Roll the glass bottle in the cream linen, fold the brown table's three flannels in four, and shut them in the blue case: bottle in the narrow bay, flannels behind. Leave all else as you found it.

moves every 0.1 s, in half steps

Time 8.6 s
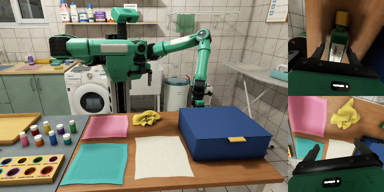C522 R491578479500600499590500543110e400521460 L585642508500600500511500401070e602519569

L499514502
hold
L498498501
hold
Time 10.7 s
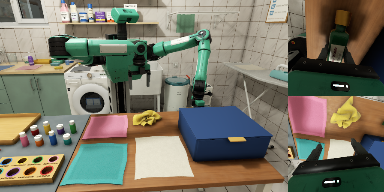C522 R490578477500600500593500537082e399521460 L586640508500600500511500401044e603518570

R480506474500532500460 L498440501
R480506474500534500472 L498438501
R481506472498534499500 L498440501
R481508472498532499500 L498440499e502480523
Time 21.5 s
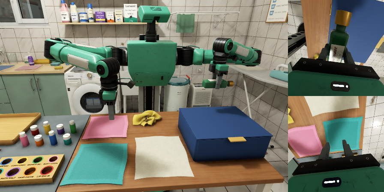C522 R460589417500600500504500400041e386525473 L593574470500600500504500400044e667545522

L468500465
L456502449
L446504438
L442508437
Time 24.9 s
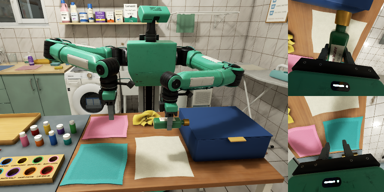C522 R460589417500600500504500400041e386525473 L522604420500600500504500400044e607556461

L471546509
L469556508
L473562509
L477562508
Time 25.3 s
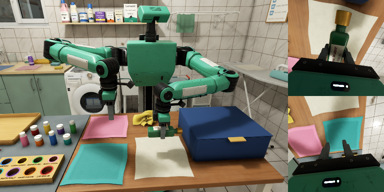C522 R460590417500600500504500400041e386525473 L515618421500600500504500400044e601563460

L481564507
L486564507
L490564506
L497564505
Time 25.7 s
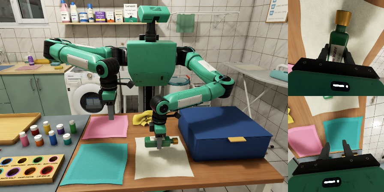C522 R460590417500600500504500400041e386525473 L512633422500600500504500400044e598571460

L499550504
L499532502
L501514502
hold
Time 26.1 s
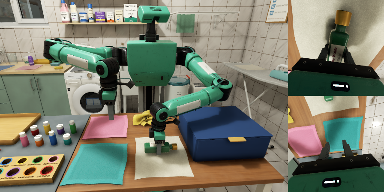C522 R460590417500600500504500400041e386525473 L512640422500600500505500400044e597575461

L501496502
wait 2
L501498502
L501500502
L501502502
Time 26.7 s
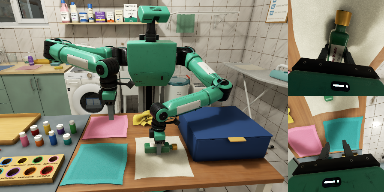C522 R460590417500600500504500400041e386525473 L512640422500600500505500400044e597575461

L501504502
L501504502
L499502502
L499502502
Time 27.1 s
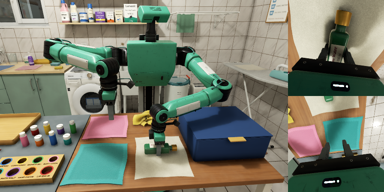C522 R460590417500600500504500400041e386525473 L512642422500600500505500400044e596576461

L501504502
L501496502
hold
hold
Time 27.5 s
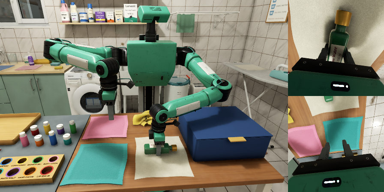C522 R460590417500600500504500400041e386525473 L512642422500600500505500400044e596576461

hold
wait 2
L502500501500500500518
hold
hold
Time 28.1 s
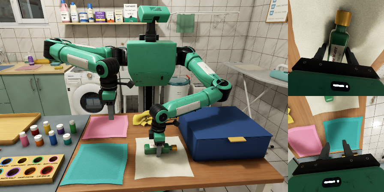C522 R460589417500600500504500400041e386525473 L512642422500600500505500400062e596576461

L502498501
L502490501
L501476502
L501458502
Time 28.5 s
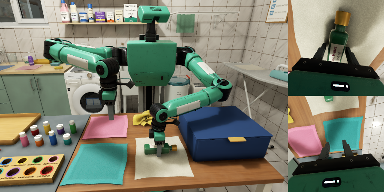C522 R460590417500600500504500400041e386525473 L512640422500600500505500400062e596575461

L502448501
L507442498
L510442494
L507464496
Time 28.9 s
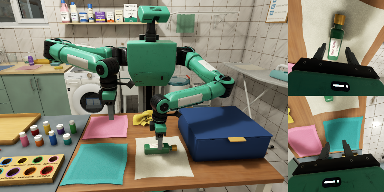C522 R460590417500600500504500400041e386525473 L513628421500600500504500400062e598569460

hold
hold
L501498502
hold
R509502496500500500497 L508498494500502500495
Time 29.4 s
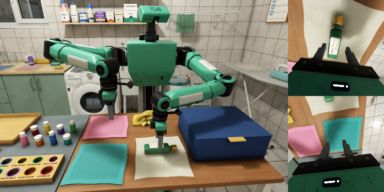C522 R460590417500600500504500400041e386525473 L513626421500600500504500400062e598569460

R526512482 L516500477
R539524469 L524500463499504502495
R550536460 L531500453499506502500
R555542457 L534500449500508500495
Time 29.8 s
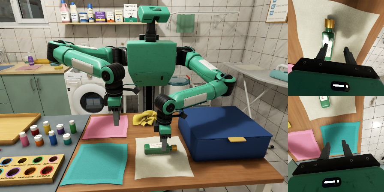C522 R467595411500600501504501400038e394528467 L518627413500600500501500400052e599568460

R553544458 L532500451500508500500
R550546462 L529500454498506499495
R545548464 L528500458498506499500
R544552468 L527500462498506499496
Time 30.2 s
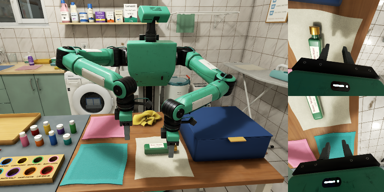C522 R478606401500600501504501400038e407534459 L524627402500600500496500400042e598567460

R541554472 L526502466500506500500
R538556473 L524502471500508500500
R533556476e553534479 L523504475498506499500
R532560480 L522512479498504499500
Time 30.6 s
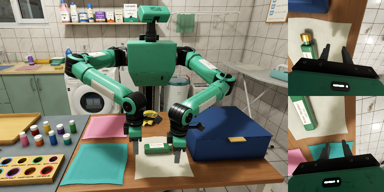C522 R487619394500600501504501400038e419541454 L529628395500600500491500400038e598567459

R530562481 L521524483500504500500
R527568483 L519536484500504500500
R525572486 L516546488498504499500
R519564491 L513546491
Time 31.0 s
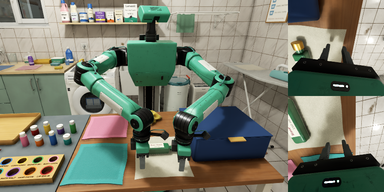C522 R493634390500600501504501400038e428551451 L534636391500600500488500401038e596570460

R512546493 L509532496500502500500
R507526498 L504518501
L501508502
hold
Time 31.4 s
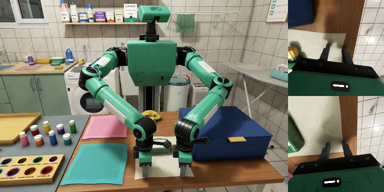C522 R495641389500600500504500400038e432556451 L535642390500600501487501401038e595573460

R499498504
hold
R498502506 L501500504
R499510510 L499508510
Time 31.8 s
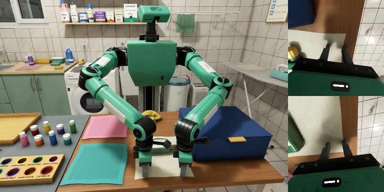C522 R495642389500600500504500400038e432556451 L535642390500600500487500401038e596573460

R499512510 L499512510
R500508506 L500512508
R499506504 L500510506
R499506502 L500508506
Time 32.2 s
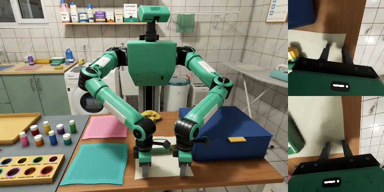C522 R495643390500600499504499400038e431557451 L535642391500600499487499401038e596573461

L500506506
hold
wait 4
R499504504502500501493 L501506504502500501493
hold
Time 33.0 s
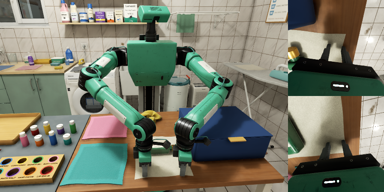C522 R495643390500600500504500400031e431557451 L535642391499600500487500401031e597573461

L501506504500500500493
R499504504500500500493 L501504504500500500493
L501506504502500499493
R499504502502500501493 L499506502502500499493
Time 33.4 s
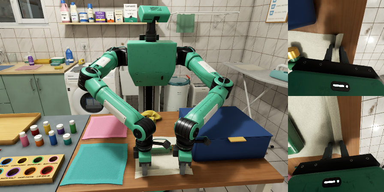C522 R495643390500600499504499400017e431557451 L535642391500600500487500401017e597573461

L499504502500500500493
R499506504500500500493 L501504502500500500493
L501506502502500501495
R499504504502500501497 L501506502502500501497
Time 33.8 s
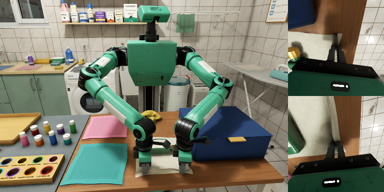C522 R495643390500600499504499400004e431557451 L535642391499600500487500401006e597573461

L501506502501500498497
R499506502500500500497 L501506502
L501506502500500500497
hold
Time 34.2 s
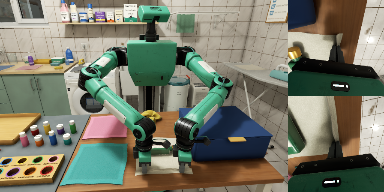C522 R495643390500600499504499400002e431557451 L535642391499600500486500401002e596573461

R499504502
L501506502500500500504
R499506502502500501504
hold
R499504502500500500500
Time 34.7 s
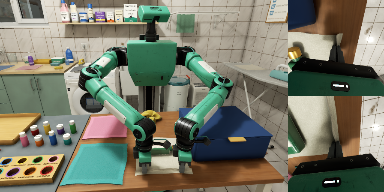C522 R495643390500600500504500400002e432557451 L535642391499600500486500401002e597573461

hold
hold
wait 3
R499494504498500499500 L501494504498500499500
R498482508496500501500 L500484506496500499500
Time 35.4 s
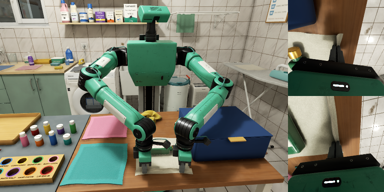C522 R495643391500600499505499400002e431556451 L535642391499600499486499401002e597573461

R499468512494500500500 L499470510494500498500
R500458516492500500500 L498462516492502498500
R499458518490500499500 L497460520490502499500
R499462520490500499500 L499464520490502499500
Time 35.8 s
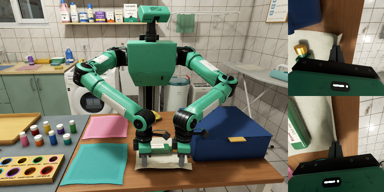C522 R495635393500600493504493400002e425550452 L534634394501600493485493401002e603569462

R498464522488500499500 L498466522488502499500
R499466527488500499500 L497466526488502499500
R498468531488500499500 L498468531488504499500
R497470532485500500500 L497470532486504498500
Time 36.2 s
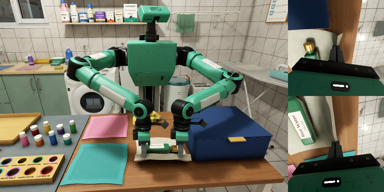C522 R494628399501599484504483401002e419543453 L534627399501599483483484403002e610566463

R497474532485500500500 L497474534486502498500
R497478534486500498500 L497476534488502499500
R498480537486500498500 L496480536488502499500
R498482537485500500500 L496484536486502498500
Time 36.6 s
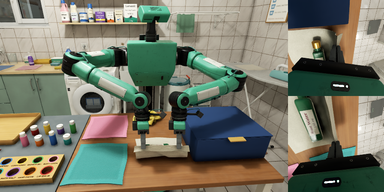C522 R494623406502596472504472404002e413538456 L534622407502596473482473405002e615564465

R498488539485500500500 L498488539485504500500
R498494539485500500500e490486506 L498492539485504500500
R497496541486500498500 L497498541484502498500
R497498541484500498500 L497502541484502498500
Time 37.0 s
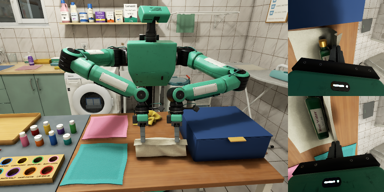C522 R494621414502592461504461408002e410535457 L533621415502592461480462410002e620564468

R496504538484500500500 L496504538484504498500e511504507
R498508537484500500500 L496506536484504498500e507506506
R499514535485502500500 L497514534484502498500e505514505
R497522532485502500500 L499524535486502496500e501518504
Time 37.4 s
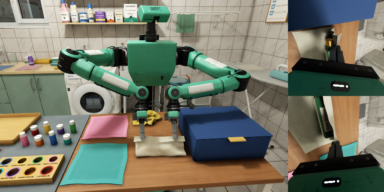C522 R493624422502587450503450413002e408537458 L533623423502587450477452415002e622566470

R497526528485500500500 L498526531486504496500e499518504
R497528526485500500500 L497528526486504496500
R499524518488500499500 L497522518488504497500
R501516513492500498500 L499514512492504498500
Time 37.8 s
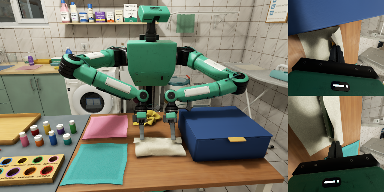C522 R493630427502581442503441419002e409543457 L532629428503581441473444421002e622570470

R500508508496500499500 L500508508496502499500
L499502504
hold
hold
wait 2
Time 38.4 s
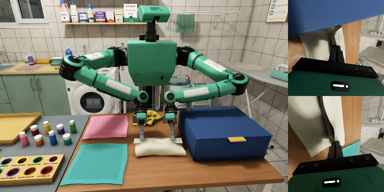C522 R493631428503580440503440420002e409544457 L532630429503580440473443422002e622571471

L500498500
hold
hold
hold
R497494510500500500528 L497496510500500500528
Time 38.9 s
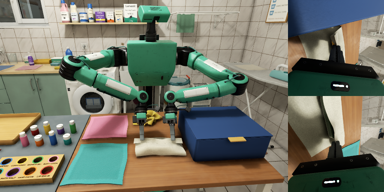C522 R493631428503580440503440420002e409544457 L532630429503580440473443422002e622571471

R497490518 L498492516
R498484522 L498484522
R500478523 L500478523e503504503
R501474519507504498500 L500476523506498502500e504516507
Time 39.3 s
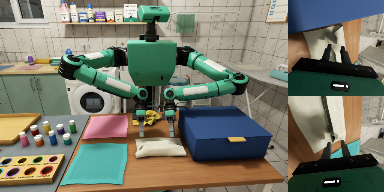C522 R492628432503580440503440420030e409543457 L532627433503580440473443422030e622571471

R498474516514510495500 L501474521514498502500e505510505
R498474514516512494500 L502472517516498502500
R499472510516512494500 L504472516516496502500
R500476506512510495500 L503476511512498503500
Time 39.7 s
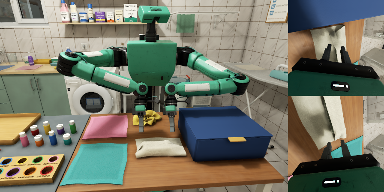C522 R492622435502586450494450414030e406539459 L532621436503586450475452416030e624571472

R500484506507506496500 L502484507508498502500
R499490504e499490502 L503490503
R499496502502500501500
L499498502
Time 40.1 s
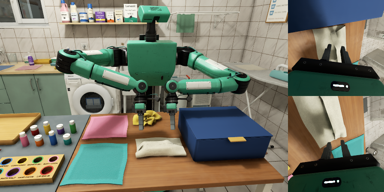C522 R492620435502588453491453412030e406537459 L533619437502588453476455414030e624570472

hold
hold
hold
R504494493503508497540 L506492502504500501500
R506490485507516496500 L514484502508498502500
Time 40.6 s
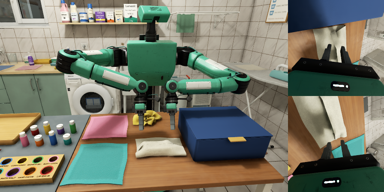C522 R492620435502589454488454412032e406537459 L533619437502589454476456414030e625570472

R510488478510522492500 L519478499512496501500
R513486475513526491500 L521474499514496502500
R513486475515528492500 L523472500514496502500
R515490475515528492500 L523474500514496502500
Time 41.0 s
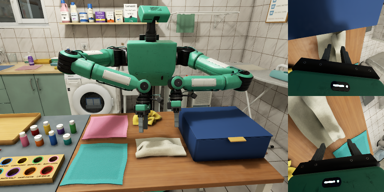C522 R495617429499593463469465412070e408537458 L538614437502593463479464409030e628566474

R515492475513528491500 L520476501514494502500
R513492476513528491500 L518476501514494504500
R512494478513528491500 L518478501514496504500
R513494481513528491500 L516480500514496502500
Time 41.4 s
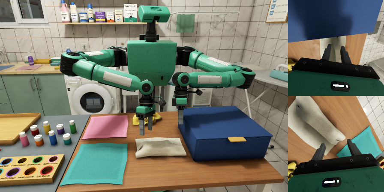C522 R498616423499596473448476418070e411540456 L542609437501596473483474405030e632564475

R515496483515528492500 L516482500514494502500
R515498483513528491500e519510493 L514482502512496501500
R513500483510528492500e520506493 L514484502510498501500e504484501
R512500485507530496500 L512486501510498501500e506488502
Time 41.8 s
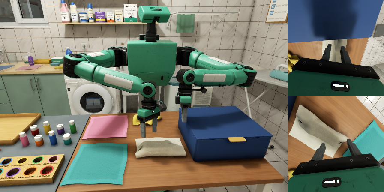C522 R501616419500599483430488430070e415541455 L546605436501599483486483402030e633561476

R512502485507532498500 L512486501508498500500
R512504485507532498500 L513486499506498500500
R512508485507532498500 L513486499506498502500
R512510487505532497500 L510488501506498502500
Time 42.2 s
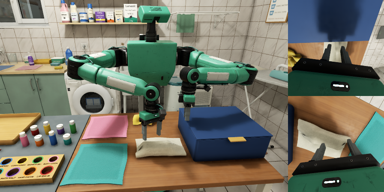C522 R504617415499599489414493449070e420543453 L549603436500599489488489401030e634560477

R513512489507532498500 L510488501506498500500
R511512489507530498500 L510490501506498500500
R511516490505530497500 L510490501508498500500
R513518491507532498500 L508492500508500500500
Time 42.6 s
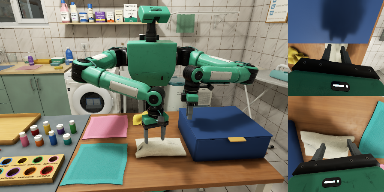C522 R507620412499600494404497471070e425547452 L551601436500600495489495401030e635559477

R513518491507532498500 L506492502506500500500
R512518493505530497500 L506494502506498500500
R509516496504524499500 L504496501
R507512498502516499500 L501496502504500501500
